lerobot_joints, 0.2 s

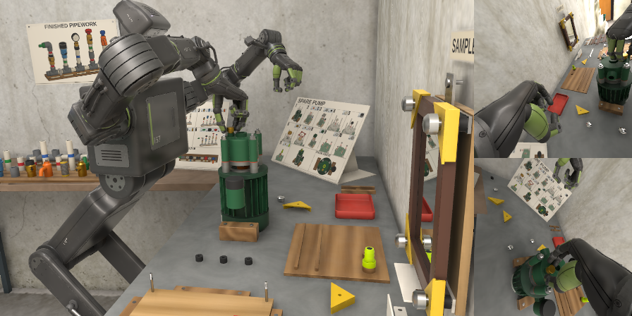R joints 119 35 -85 132 96 -64 48, 299 2 283, 0 0 -100, 56 83 0, 24, tips 15 27 124, 24 66 126, 6 66 125, -10 40 66, -21 39 60. L joints 117 86 -82 114 119 -75 4, 371 296 338, 0 -26 -97, -82 55 -15, 8, tips 18 -30 106, 18 -64 108, 6 -44 74, -10 -40 66, -22 -39 60. Torso joints 325. Base. Camera 723 -1034 487, -36 90 -25, 93 36 -5
{"right_j1.pos": 119.1, "right_j2.pos": 35.1, "right_j3.pos": -84.5, "right_j4.pos": 131.6, "right_j5.pos": 96.2, "right_j6.pos": -63.7, "right_j7.pos": 47.8, "right_grip.pos": 25, "right_thumb_x.pos": 14.9, "right_thumb_y.pos": 27.4, "right_thumb_z.pos": 124.3, "right_index_x.pos": 23.9, "right_index_y.pos": 66.1, "right_index_z.pos": 125.8, "right_middle_x.pos": 6.4, "right_middle_y.pos": 66.3, "right_middle_z.pos": 125.4, "right_ring_x.pos": -10.0, "right_ring_y.pos": 40.2, "right_ring_z.pos": 65.9, "right_little_x.pos": -21.1, "right_little_y.pos": 39.2, "right_little_z.pos": 59.5, "left_j1.pos": 117.2, "left_j2.pos": 86.4, "left_j3.pos": -82.1, "left_j4.pos": 114.4, "left_j5.pos": 118.6, "left_j6.pos": -74.9, "left_j7.pos": 3.8, "left_grip.pos": 9, "left_thumb_x.pos": 17.8, "left_thumb_y.pos": -30.3, "left_thumb_z.pos": 106.3, "left_index_x.pos": 17.9, "left_index_y.pos": -63.9, "left_index_z.pos": 107.9, "left_middle_x.pos": 6.0, "left_middle_y.pos": -43.6, "left_middle_z.pos": 74.0, "left_ring_x.pos": -9.7, "left_ring_y.pos": -40.1, "left_ring_z.pos": 66.1, "left_little_x.pos": -21.5, "left_little_y.pos": -39.5, "left_little_z.pos": 60.0, "t1.pos": 325.4, "forward.pos": 0.0, "left.pos": 0.0, "turn_left.pos": 0.0}

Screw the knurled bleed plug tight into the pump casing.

{"right_j1.pos": 112.3, "right_j2.pos": 36.9, "right_j3.pos": -80.9, "right_j4.pos": 127.6, "right_j5.pos": 104.1, "right_j6.pos": -61.5, "right_j7.pos": 23.1, "right_grip.pos": 24, "right_thumb_x.pos": 15.0, "right_thumb_y.pos": 27.2, "right_thumb_z.pos": 124.4, "right_index_x.pos": 23.9, "right_index_y.pos": 66.2, "right_index_z.pos": 125.8, "right_middle_x.pos": 6.4, "right_middle_y.pos": 66.2, "right_middle_z.pos": 125.4, "right_ring_x.pos": -10.0, "right_ring_y.pos": 40.3, "right_ring_z.pos": 65.2, "right_little_x.pos": -20.9, "right_little_y.pos": 39.3, "right_little_z.pos": 59.6, "left_j1.pos": 117.2, "left_j2.pos": 86.5, "left_j3.pos": -82.1, "left_j4.pos": 114.4, "left_j5.pos": 118.6, "left_j6.pos": -75.0, "left_j7.pos": 3.7, "left_grip.pos": 9, "left_thumb_x.pos": 17.7, "left_thumb_y.pos": -30.3, "left_thumb_z.pos": 106.6, "left_index_x.pos": 17.9, "left_index_y.pos": -63.7, "left_index_z.pos": 107.8, "left_middle_x.pos": 5.9, "left_middle_y.pos": -43.7, "left_middle_z.pos": 73.5, "left_ring_x.pos": -9.8, "left_ring_y.pos": -40.2, "left_ring_z.pos": 65.8, "left_little_x.pos": -21.3, "left_little_y.pos": -39.4, "left_little_z.pos": 59.5, "t1.pos": 325.4, "forward.pos": 0.0, "left.pos": 0.0, "turn_left.pos": 0.0}
